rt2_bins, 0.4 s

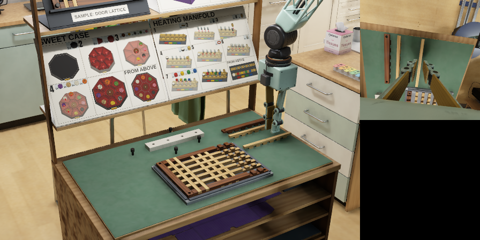R 674 196 81, -1 1 -100, -100 0 1, 22. Base. Camera -620 1306 950, 78 -43 -45, -49 -87 0

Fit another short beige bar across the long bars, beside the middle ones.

0 128 128 126 129 128 129 223 128 128 128
